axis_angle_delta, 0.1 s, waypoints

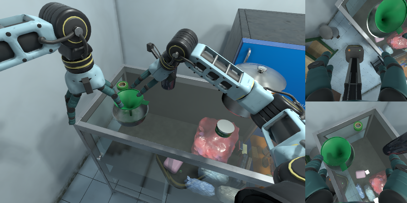R 571 -258 186, 51 16 -84, 30 -95 0, 112, tips 19 -79 123, 19 79 123, -19 79 123, -19 -79 123. L 473 -35 241, 0 0 -100, 0 -100 0, 112, tips 19 66 131, 19 -66 131, -19 -66 131, -19 66 131. Camera 127 -38 575, 63 -32 -71, -45 -89 0

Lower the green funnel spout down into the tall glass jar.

right position: 2.1 7.8 -3.2; rotation: 0.07 -0.08 0.99 12.5; thumb: 0.0 0.0 0.0; index: 0.0 0.0 -0.1; middle: 0.0 0.1 0.0; ring: 0.0 0.0 0.0
left position: 0.0 0.0 0.0; rotation: -0.92 -0.39 0.04 0.1
